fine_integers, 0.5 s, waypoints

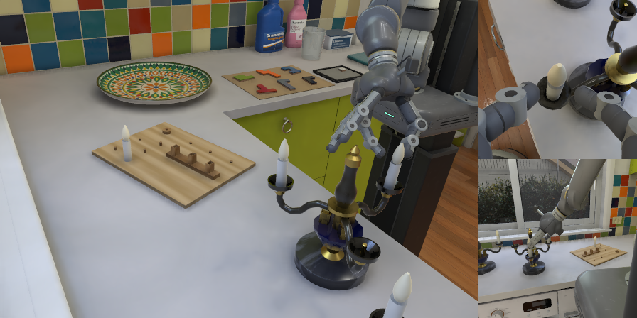R 396 321 226, 27 66 -70, 95 -31 7, 35, tips 0 -30 175, 30 118 162, 0 28 178, -30 116 164. Camera 1015 836 609, -40 -76 -50, -90 44 5
39634,32140,22588,-20613,-15439,-9297,3471,0,-3028,17545,3034,11835,16237,0,2773,17757,-3034,11565,16420

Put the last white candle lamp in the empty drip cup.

39395,31414,23288,-20675,-15490,-9217,3517,0,-3005,17535,3034,12435,15737,0,2793,17751,-3034,12495,15673
